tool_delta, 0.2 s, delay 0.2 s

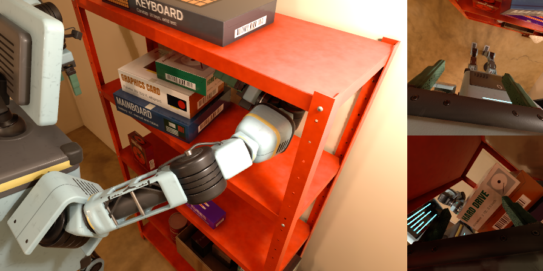R 60 429 731, -76 -13 64, 42 66 63, 98. L -438 485 805, 0 100 0, 71 0 -70, 110. Camera 1822, -1 66 75, 100 1 0

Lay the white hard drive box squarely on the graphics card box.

R491505502501476429500 L500500500
